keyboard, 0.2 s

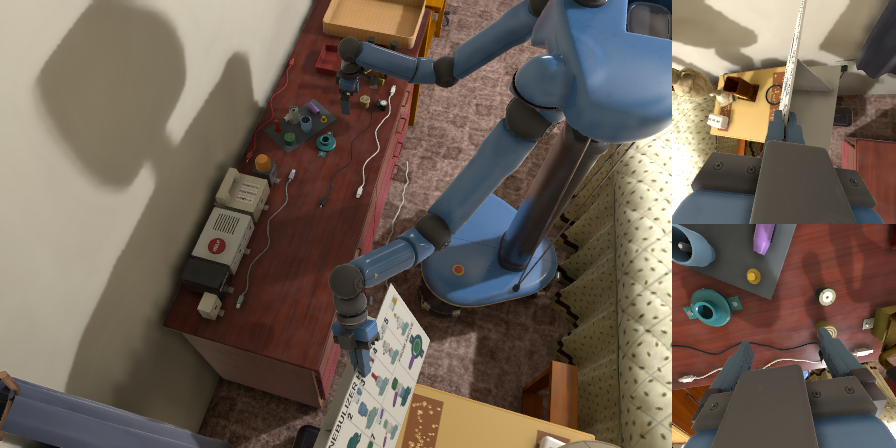R 12 1369 1263, 0 100 0, 30 0 95, 94. L 28 1214 301, 16 73 -67, -82 47 32, 7. Base. Camera 1470, -2 87 49, 100 3 0

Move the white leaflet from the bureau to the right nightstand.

L> d39 f25 s21 e1 l1 x6
